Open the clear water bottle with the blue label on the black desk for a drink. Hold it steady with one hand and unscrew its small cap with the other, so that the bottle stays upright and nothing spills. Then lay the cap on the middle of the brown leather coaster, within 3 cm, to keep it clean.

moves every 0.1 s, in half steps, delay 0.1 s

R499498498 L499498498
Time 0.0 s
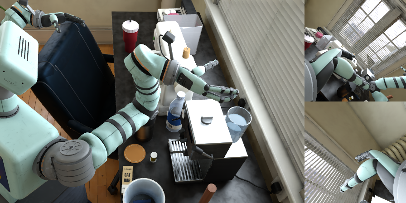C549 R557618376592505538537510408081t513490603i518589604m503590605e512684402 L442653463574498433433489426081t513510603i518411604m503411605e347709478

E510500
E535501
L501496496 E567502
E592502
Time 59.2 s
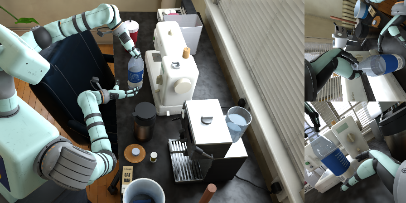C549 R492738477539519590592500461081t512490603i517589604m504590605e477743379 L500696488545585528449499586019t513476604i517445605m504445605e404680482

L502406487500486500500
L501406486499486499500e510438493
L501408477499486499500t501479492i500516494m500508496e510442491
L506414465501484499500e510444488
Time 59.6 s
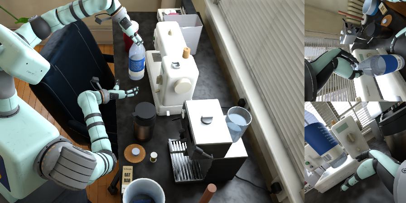C549 R492738477539519590592500461081t512490603i517589604m504590605e477743379 L500677486542585532439500579019t513476604i517445605m504445605e405666480

L512432445500480500500
L515452427500478500500
L520472415501480499500i498514495m500508497
L521486410501482499500
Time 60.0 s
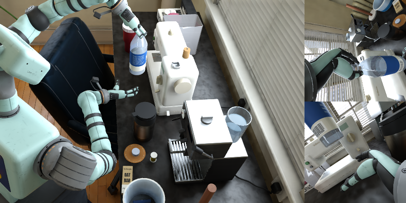C549 R492738477539519590592500461081t512490603i517589604m504590605e477743379 L503664473536585538428500569019t513477604i519445605m504445605e408657477

L520492409500482500500
L518496410499482499500
L518496410499482499500
L520494412500482500500
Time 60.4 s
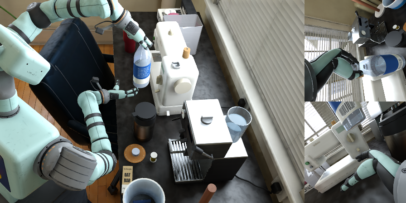C549 R492738477539519590592500461081t512490603i517589604m504590605e477743379 L508664454531585543419500558018t513476604i517445605m504445605e414650472

L515494424500484500500
L511496441500488500500
L506496468
L499494490
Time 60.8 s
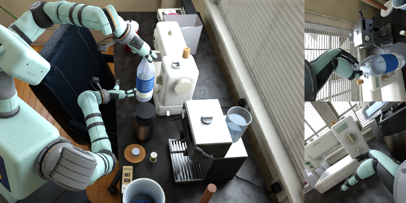C549 R492738476539519590592500461081t512490603i517589604m504590605e477743379 L511664439526585546413500549018t513476604i517445605m504446605e419645465

L496494498
hold
L500494497
L520494495503498500500
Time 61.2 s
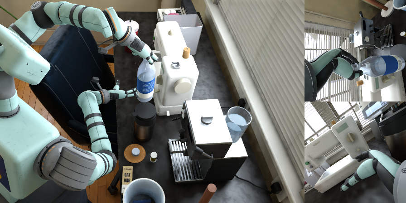C549 R492739477539519590592500461081t512490603i517589604m504590605e477743379 L511664439526585546413500549019t513477604i517445605m504445605e419645465

L543494496504496502500
L564496499504496502500
L578498499504496502500
L578510499506496500500
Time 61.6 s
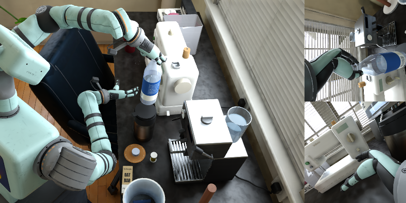C549 R492738477539519590592500460081t512490603i517589604m504590605e477743379 L523664439523584549412497547018t513476604i517445605m504446605e430646453

L568526498506496500500
L541546498504496499500
L517562498
L503568500
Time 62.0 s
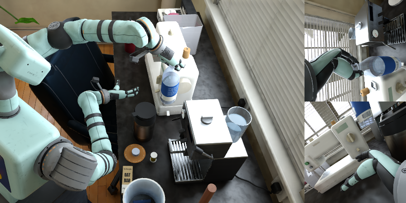C549 R493738476539519590592500461081t512490603i517589604m504590605e477743379 L536673439520583551410495544018t513477604i517445605m504446605e437653445

L497570500501500499500
L496570498
L496568498e498530515
L496566498
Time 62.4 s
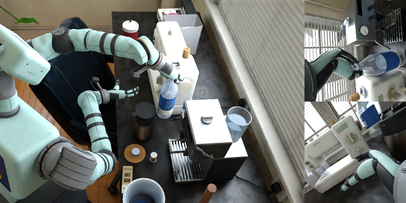C549 R493739477539519590592500461081t512490603i517589604m504590605e477743379 L536690439521583552410495544018t513476604i517445605m504446605e437660449

L494562497
L494556497
L497550500
L503544500
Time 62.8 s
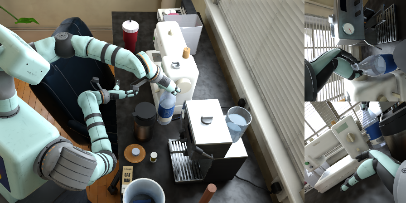C549 R493739476539519590592500461081t512490603i517589604m504590605e477743379 L536704440521583552410495544018t513476604i517445605m504446605e437668451

L511536501
L518526502
L520518504
L514514503
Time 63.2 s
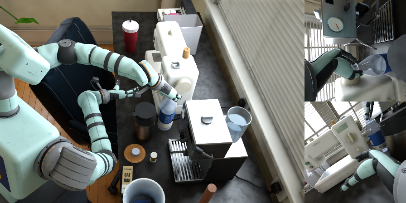C549 R493738477539519590592500461081t512490603i517589604m504590605e477743379 L540713440521583552410495544018t513476604i517445605m504446605e440673446

L507512502e511506482
L501508499e508498488
L499502499e506498492
L497500497e503500494
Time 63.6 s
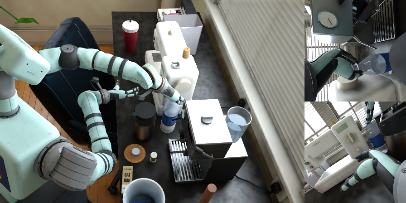C549 R493738476539519590592500461081t512490603i517589604m504590605e477743379 L542717441521583552410495544018t513476604i517445605m504446605e441673444

hold
hold
hold
hold
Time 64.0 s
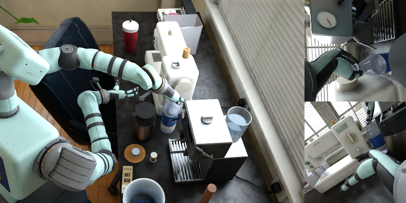C549 R492738476539519590592500461081t512490603i517589604m504590605e477743379 L542717441521583552410495544019t513477604i517445605m504446605e441673444

Le501518499
Le501526499
L497498500503496500500
L497500500504488499500
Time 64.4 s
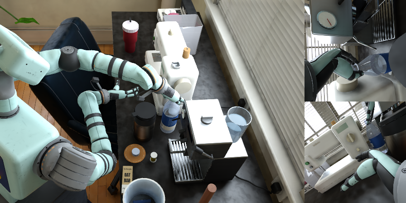C549 R492738476539519590592500461081t512490603i517589604m504590605e478743379 L542717441521583552410495543020t513478604i517445605m504446605e441675443

L499500499504484499500
L499500499506484497500t501478492m500507497
L497502500504486499500t500489497i500507498m500503499e505512485
Lt501500500i500499500m500501500
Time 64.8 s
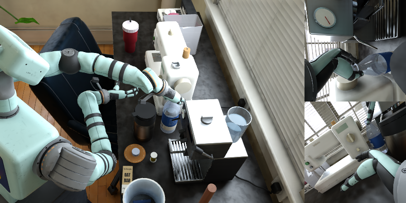C549 R492738476539519590592500461081t512490603i517589604m504590605e478743379 L542717441516581557406495533020t512478604i517445605m503445605e443676440

Lt501501500m500499500
Lt501501500i500498500m500498500
L497500500t500501500i500498500m500498500
Lt500502500i500497500m500497500
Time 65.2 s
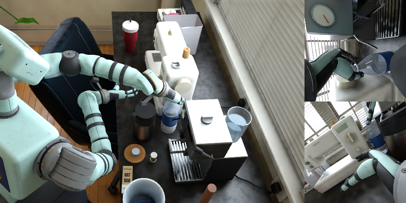C549 R492738477539519590592500461081t512490603i517589604m504590605e477743379 L542717441514581557405495531025t513481604i517443605m503443605e443676440

Lt500508500i500491500m500491500
Lt500512500i500484500m500487500
Lt500509500i500489500
Li500496500
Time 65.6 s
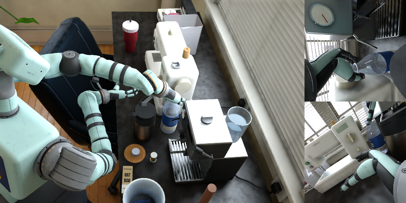C549 R492738476539519590592500461081t512490603i517589604m504590605e477743379 L542717441514581558405495531046t513490605i517430605m503433605e443676440

Lt500501500
Li500502500
L496488498i500501500
L496476496m500499500e500480500
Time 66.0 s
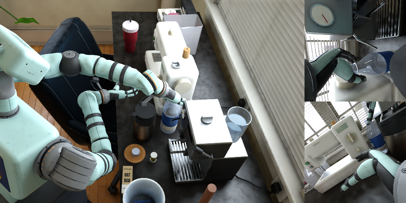C549 R492738476539519590592500461081t512490603i517589604m504590605e477743379 L542717441514581557405495531050t513492605i517429605m503429605e443676440

L493462493t500501500i500499500e499464501
L489448491499502499500e495458510
L479438492493504495500t500502500i500498500m500498500e483456532
L465432497488508492500t500501500i500499500m500499500e470460557
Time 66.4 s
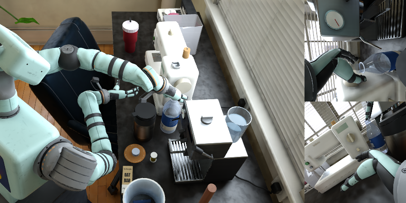C549 R493738476539519590592500461081t512490603i517589604m504590605e478743379 L541708439516581556405496532051t513493605i517429605m503429605e441667444

L452428501482512489500t500502500i500498500m500498500
L446428503478514488500t500501500i500499500m500499500
L445428502477516486500t500503500i500497500m500498500
L445426502477516486500t500501500i500499500m500499500
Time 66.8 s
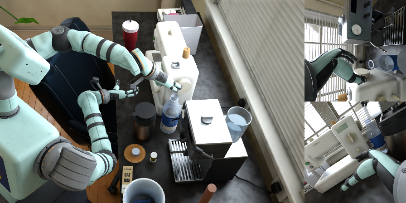C549 R492738477539519590592500461081t512490603i517589604m504590605e478743379 L531693439528586543409509540055t513494605i517427605m503427605e429660461

L450432502479514489500t500502500i500498500m500498500
L460446501482512492500
L474466502487508495500
L490484501t500501500
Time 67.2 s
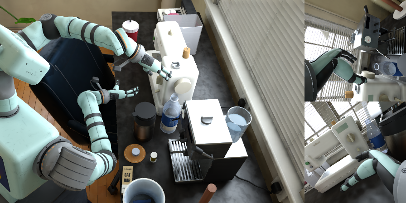C549 R492738477539519590592500461081t512490603i517589604m504590605e478743379 L522681439539588527415523547058t513496605i517425605m503425605e420659469

hold
hold
L497498497
hold
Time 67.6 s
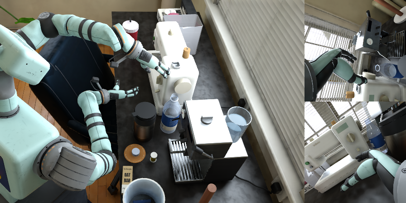C549 R492738477539519590592500461081t512490603i517589604m504590605e477743379 L522680439539588526415524547059t513497605i517425605m503425605e420659469

hold
hold
hold
hold
